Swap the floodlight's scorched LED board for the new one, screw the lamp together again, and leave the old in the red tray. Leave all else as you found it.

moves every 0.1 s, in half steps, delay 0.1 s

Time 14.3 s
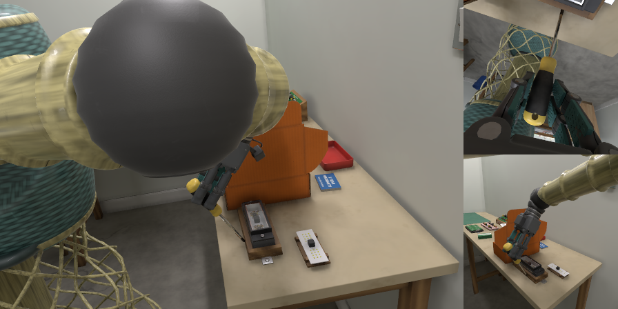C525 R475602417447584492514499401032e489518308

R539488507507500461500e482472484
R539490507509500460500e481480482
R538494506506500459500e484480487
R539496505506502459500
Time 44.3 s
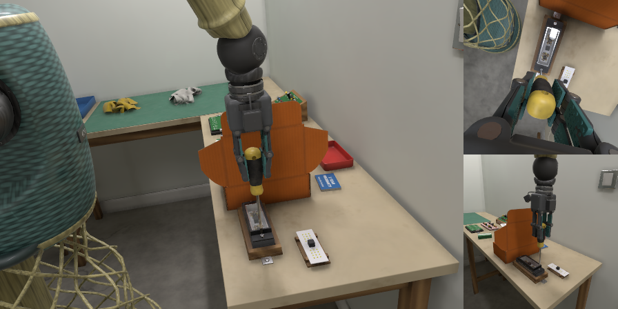C525 R502586410500600500600500503031e451429365

R500498500500530500500
R500498500500510500500
R499500498500502500500
R498500501
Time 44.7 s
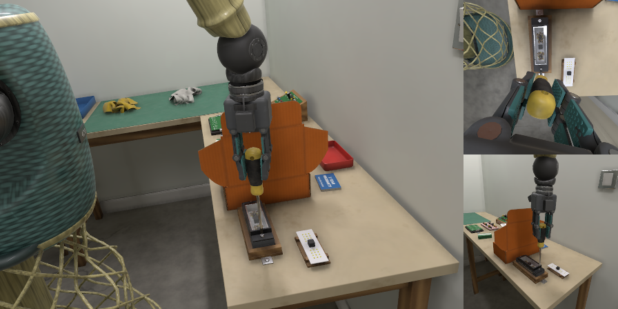C525 R502586410500600500598500480031e449427373

R498500501500500500500
hold
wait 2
R500500500
hold
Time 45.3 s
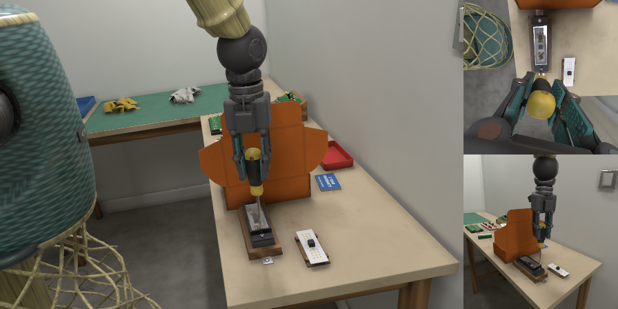C525 R502586410500600500598500480031e449427373

hold
R500500500
R501504502
R501510502
R500514500500498500500
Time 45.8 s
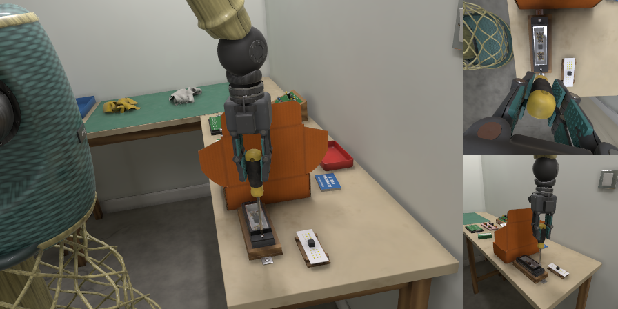C525 R502587410500600500598500480031e449427373

R500510500500488500500
R498506501500470500500e511510476
R497506500500438500500
R499506498500410500500e525526422
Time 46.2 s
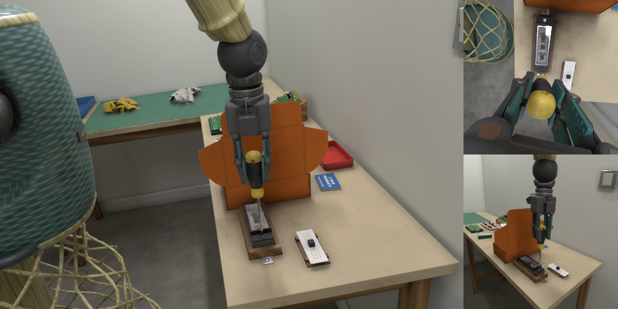C525 R502588410500600499600500498031e451428372

R499506498501400502500
R499506498501396502500
R497506500501396502500e531546404
R497506500501396502500
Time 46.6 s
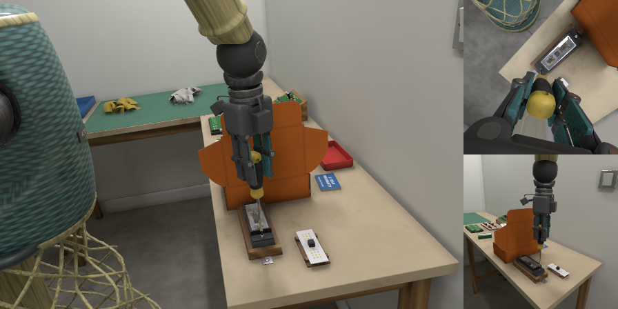C525 R502588410501600499574500567031e455434356

R498506497501396502500e530556410
R499506498501398502500
R499506498500396500500e526558423
R499506498500396500500
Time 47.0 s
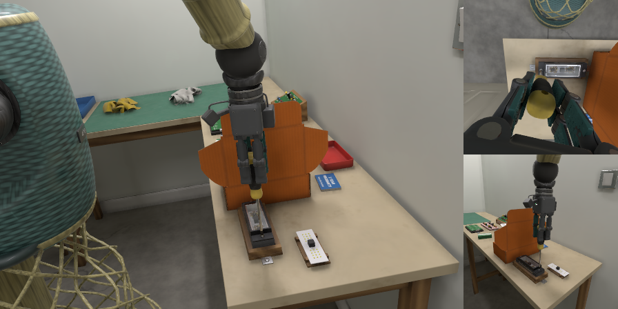C525 R502588410501600500505500600031e461444337

R499506498500396500500e522558437
R499506498498396501500
R500506500498396501500e520556448
R500506500498396501500
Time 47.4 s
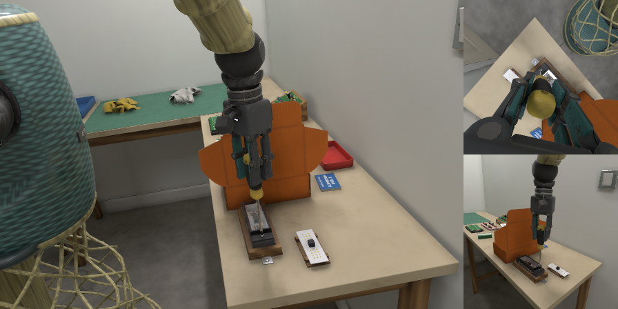C525 R502588410501600500432501574031e464455323

R500506500501396502500e518552458
R500506500501398502500e517552461
R500506500501396502500
R500506500500396503500e514546469
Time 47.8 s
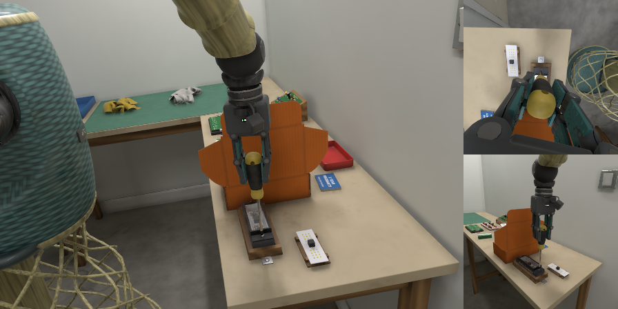C525 R502588410501600500400501504031e468465315

R498506501498396501500
R498506501500396503500e511542476
R497506500500396503500
R497506500500396503500e511540479
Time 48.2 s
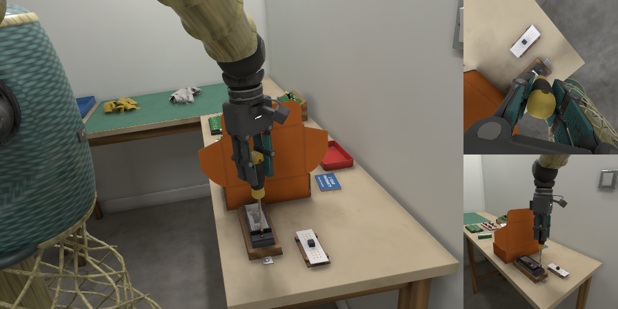C525 R502588410501600500427501432031e470473309

R496506501498396501500
R497506500497402502500e512534486
R497506500498440504500
R499506498498480504500
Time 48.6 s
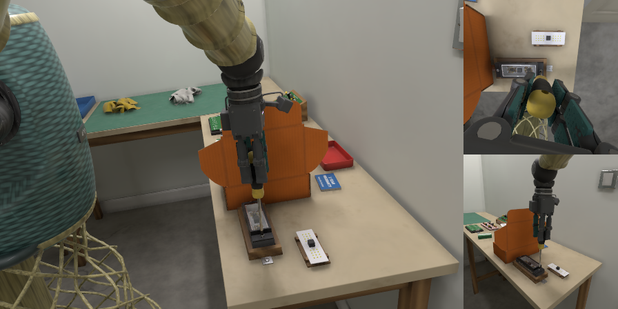C525 R502588410502600500490501400031e471480305

hold
hold
R497496500
R499488498
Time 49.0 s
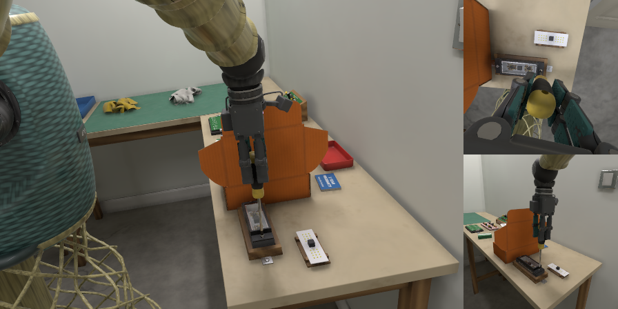C525 R502588410501600500493500400031e471481304

R499488498
R498492501500506500500
R500498503500544500500
R500500500501584502500
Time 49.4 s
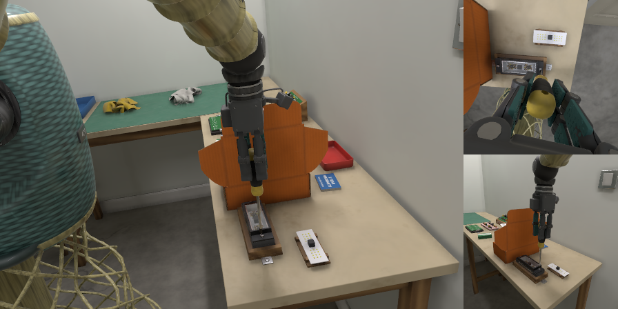C525 R502586410500600500487500401031e471480304

R498498501500600500500e493472513
R498498501500602500500
R501498502500602500500
R501500502500604500500e493466523
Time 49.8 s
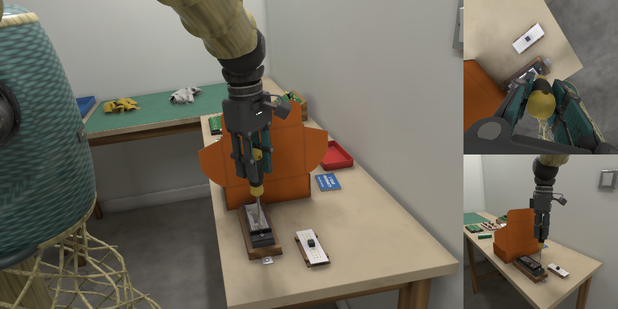C525 R502586410500600500416500445031e469471309

R500498503500604500500
R498498501501602502500e490464526
R498498501501604502500
R500500500500604500500e489458534
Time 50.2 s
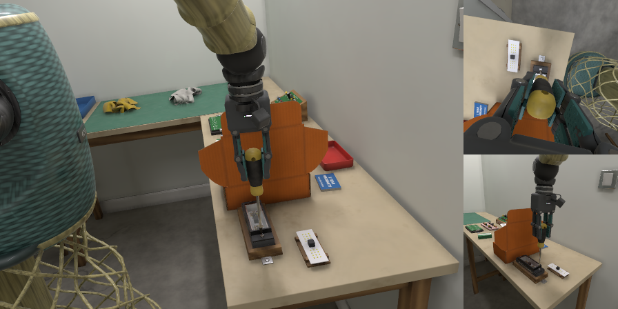C525 R502586410500600500401500512031e467465313

R500498500498602501500
R498498501500604503500e485456542
R500498503500604500500
R501498502500604500500e483452552
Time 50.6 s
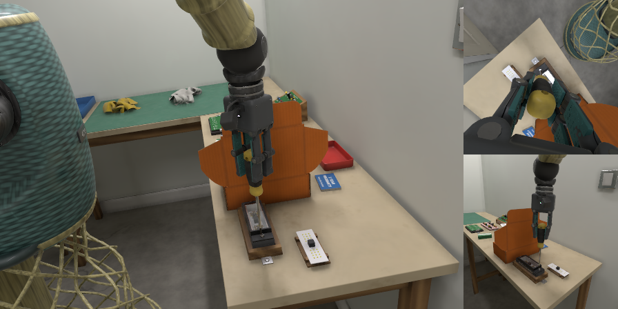C525 R502586410500600500439500579031e464456322

R498498501500604500500
R498500501500602500500e480450562
R500500500500602500500
R500500500501604502500e479452573
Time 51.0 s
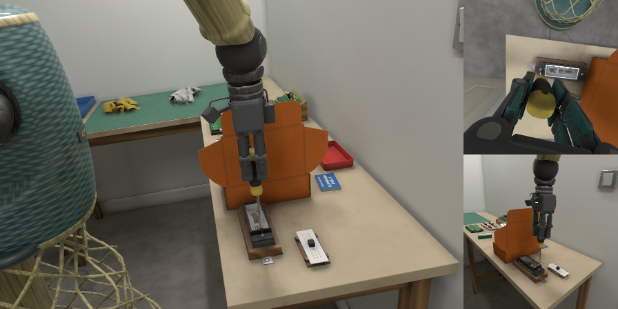C525 R502586410500600500514500599031e460444335

R501498502501604502500e478454576
R498498501498602501500e476458583
R500498500498602501500
R500498500498604501500e476466585
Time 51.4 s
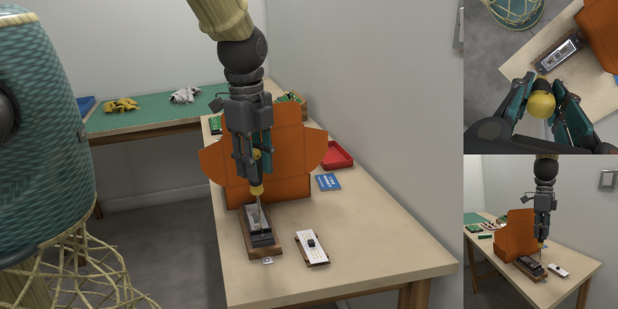C525 R502586410500600500581500559031e455434352

R500498500500604500500
R500500500500596500500
R500500500500564500500e485486552
R500498503500530500500
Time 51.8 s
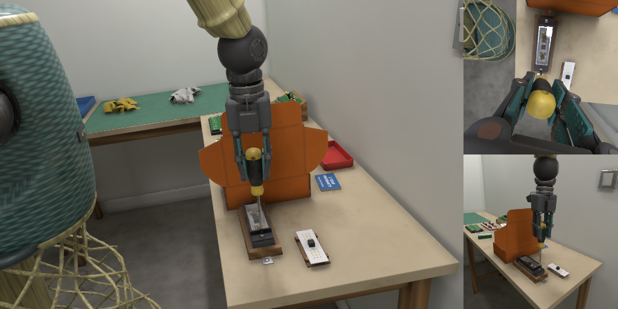C525 R503586410500600500599500489031e449427371

R500500500500512500500
hold
hold
R498498501
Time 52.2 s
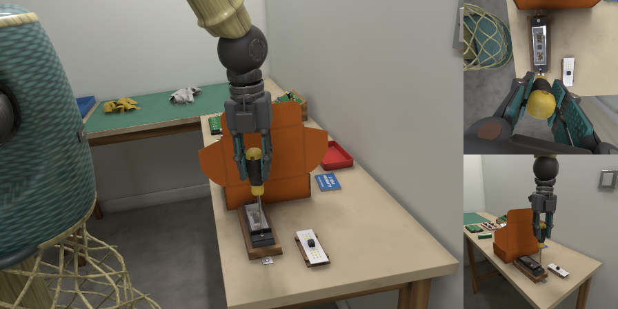C525 R503586410500600500598500480031e449427375

hold
hold
R498502501
R498506501
R497510500
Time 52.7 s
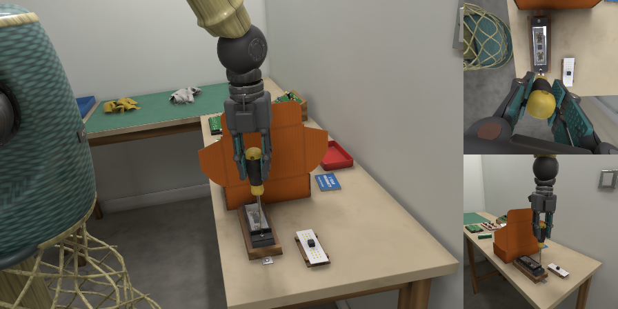C525 R502586410500600500598500480031e449427375

R499514498500498500500
R500510500500486500500
R500508500498470501500e514510476
R500508500498440501500e519516449
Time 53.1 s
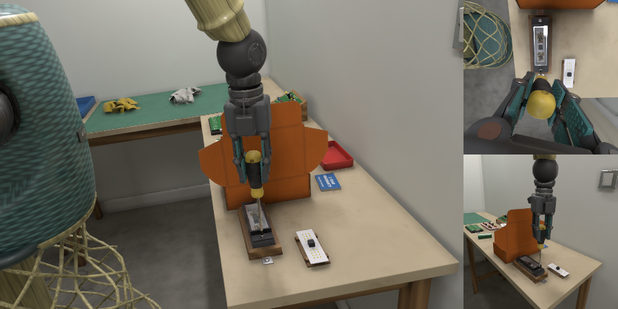C525 R502587410501600500599499484031e450427375

R497508500500410500500e526524426
R496508498501398502500e529530414
R497508500501396502500e531538407
R499508498500396503500e531546404
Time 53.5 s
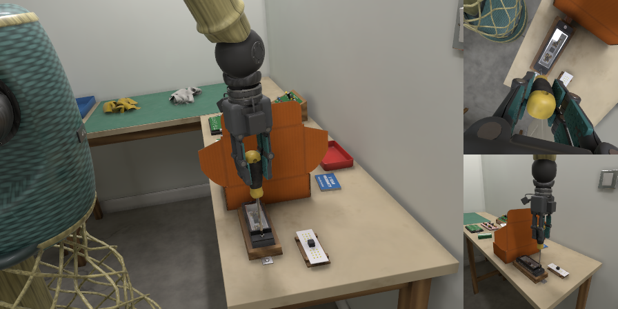C525 R502587410501600499590499543031e453431361

R499508498500396503500e532550408
R499508498501396502500e532552411
R499508498501396502500e529554418
R499508498500396500500e528558422
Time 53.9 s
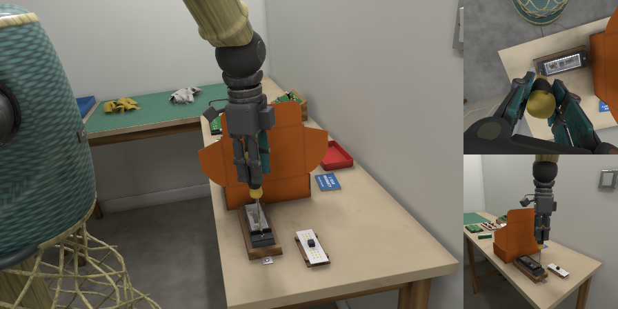C525 R502588410501600500533500594031e459440342

R499508498500396500500e526560426
R500508497501396502500e523560433
R502508499501396502500e522558441
R500508500501396502500e522558447
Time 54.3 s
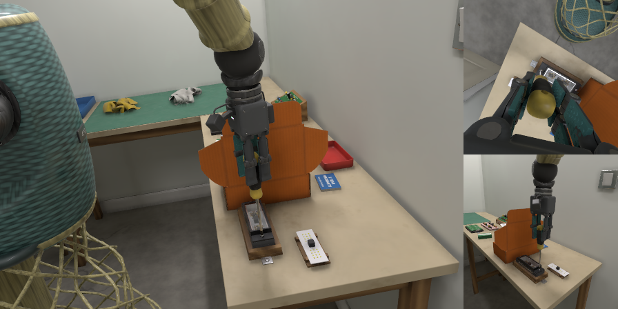C525 R502588410501600500457501590031e463451327

R500508500498398501500e520556451
R500508500501396502500e518556455
R500508500501396502500e517552461
R500508500501396502500e517550464
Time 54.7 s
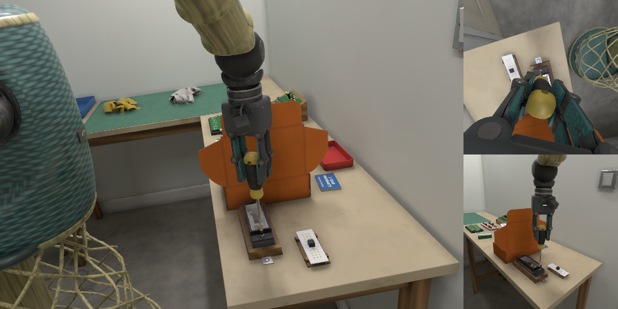C525 R502588410501600499406501533031e466462317

R500508503500396503500e515548468
R500508503500396503500e513546472
R498508501500396503500e513542474
R497508500500396503500e513540474
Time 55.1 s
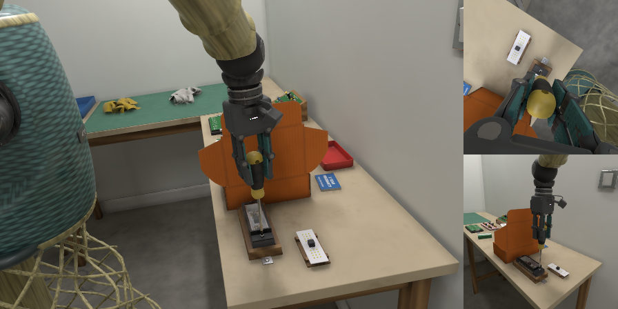C525 R502588410502600499415501448031e470472310

R497508500500396503500e511538479
R497508500500396503500e511538481
R497508500498404504500e510534484
R500508500498440504500
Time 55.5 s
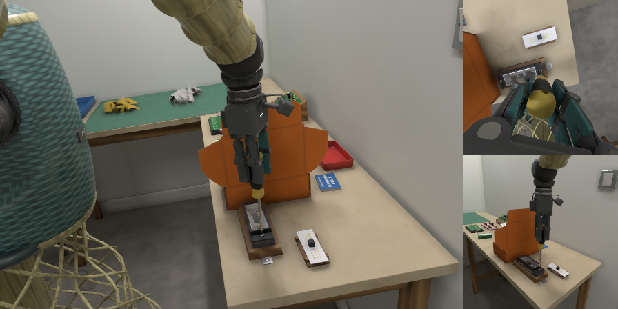C525 R502588410502600500468501405031e470478306

hold
hold
R497508500
R497506500
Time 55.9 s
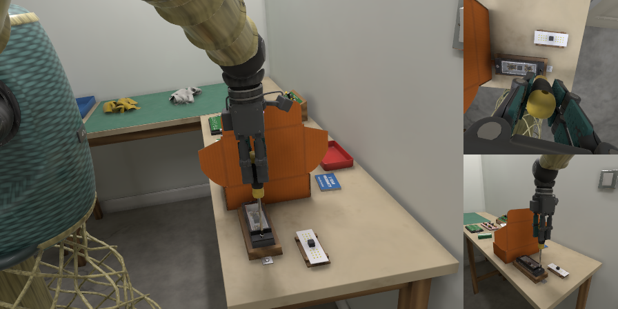C525 R502588410501600500494500400031e471480305

R499498498
R499488498
R500486500
R498492501498506501500
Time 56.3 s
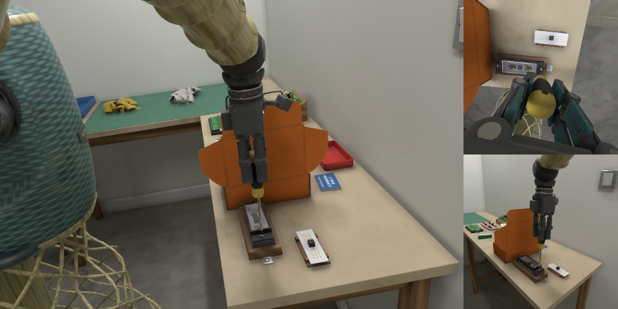C525 R502587410500600500494500400031e470480304

R498498501500542500500
R500500500500582500500e494478512
R500498503500600500500
R500498503500604500500e492468519
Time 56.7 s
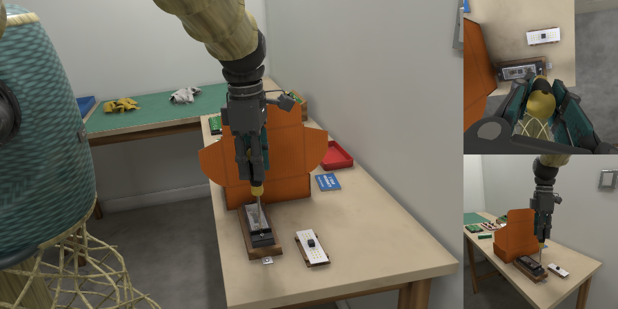C525 R502586410500600500462500407031e470477306

R498498501500604500500
R500500500501604502500e492466522
R500500500501604502500
R500500500500602500500e491462527
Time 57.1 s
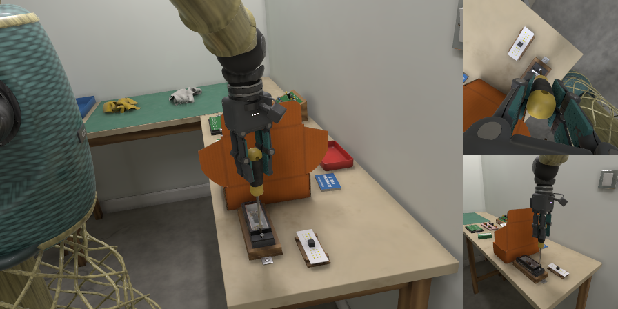C525 R502586410500600500407500463031e468469311

R500498503498602501500
R500498503500604500500e487458536
R498498501500604500500
R497498500501604502500e484454544
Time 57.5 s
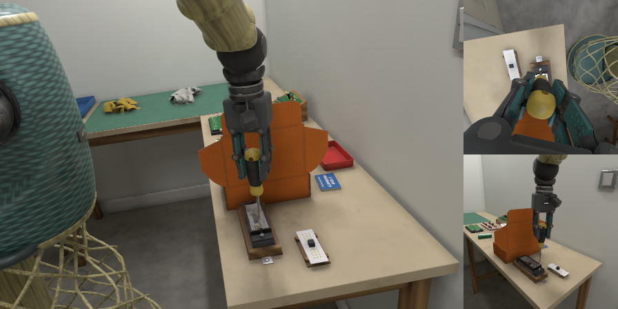C525 R502586410500600500409500541031e466460318

R500498500501604502500e484452548
R501500502498604501500e484452554
R500498503498602501500
R498498501500602500500e478448566
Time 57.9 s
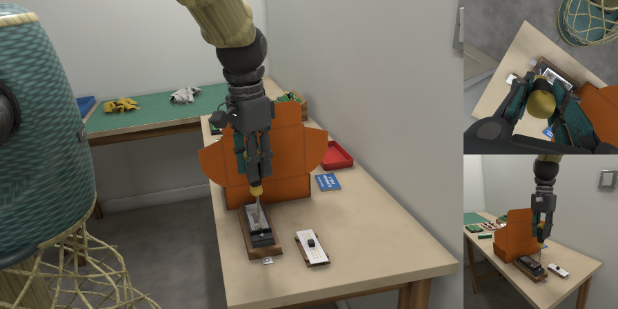C525 R502586410500600500465500594031e462449329

R500498500500604500500
R500500500500604500500e477452577
R501498502498604501500
R498498501498602501500e476458583
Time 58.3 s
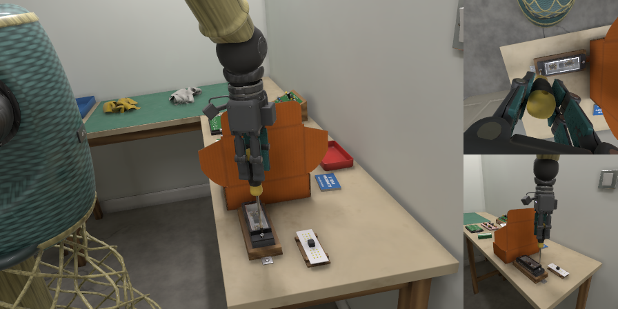C525 R502586410500600500543500590031e457438344

R498498501500602500500
R499500498500604500500
R500500500500604500500e477472584
R501500502500596500500
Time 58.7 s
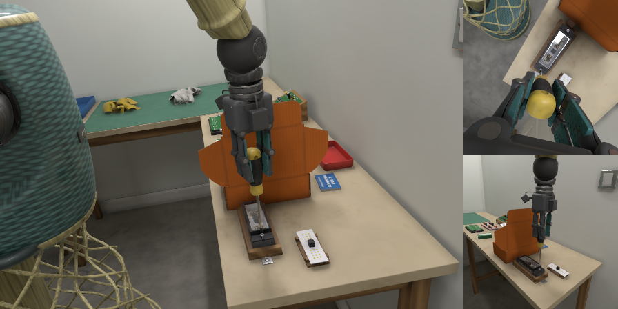C525 R502586410500600500595500532031e451429364

R500498500500564500500
R500498500500530500500
R499500498500510500500
hold
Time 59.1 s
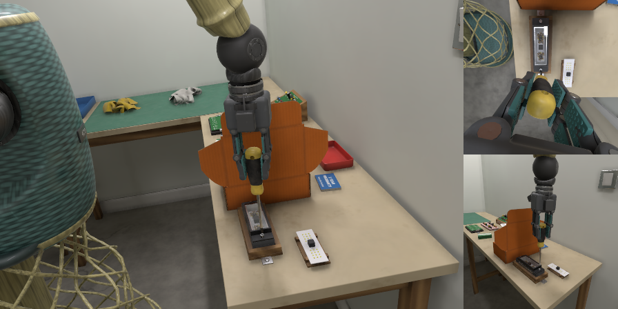C525 R502586410500600500598500482031e448426376

R500500500500500500500
hold
hold
R498500501
R498504504
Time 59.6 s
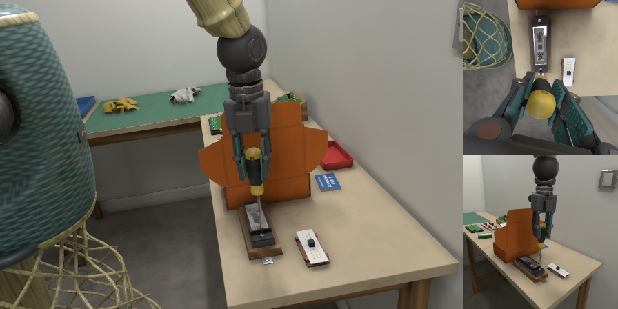C525 R502586410500600500598500481031e448426376

R500510503
R498514501500498500500
R500508500500488500500
R499506498500470500500e513510472
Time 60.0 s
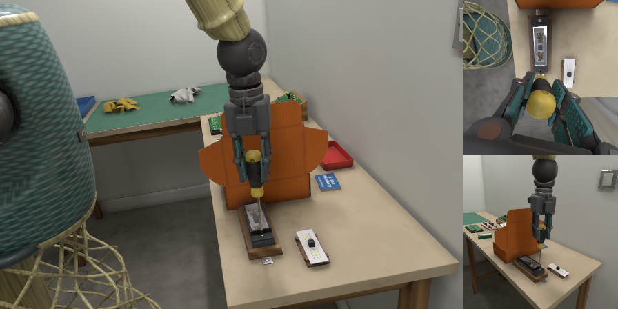C525 R502587410501600500599499485031e449427377

R499506498501440502500
R499506498501412502500
R497506500501400502500e527530415
R496506501501396502500e530538405
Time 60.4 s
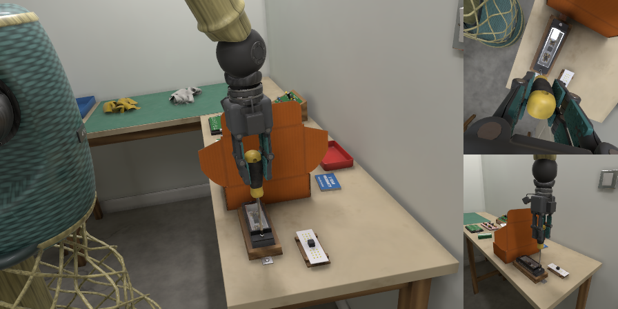C525 R502587410501600500594499533031e452429368

R497506500500396500500e531544404
R499506498500396500500
R499506498501396502500e532552411
R499506498501398502500e529556414
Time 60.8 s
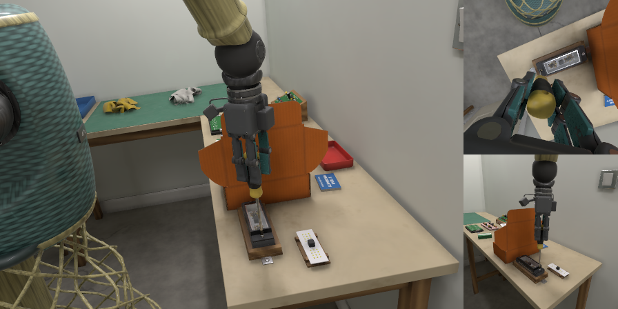C525 R502587410501600499543500590031e457437349

R499506498501398502500e527558418
R499506498500396500500e526560423
R500508500502396499500
R502508499501396502500e522558437
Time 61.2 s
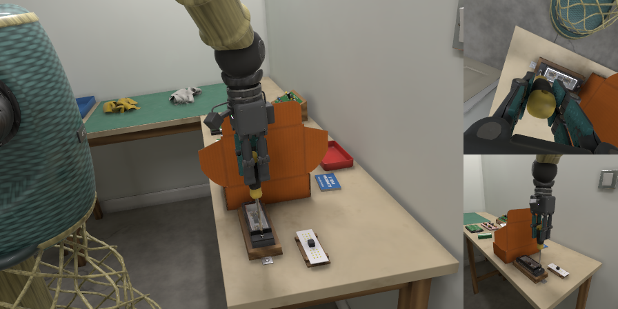C525 R502587410501600499467501594031e462448332

R502508499501398502500e520558441
R500508500501398502500e519556447
R500508500501396502500e518552452
R500508500501396502500e516552456
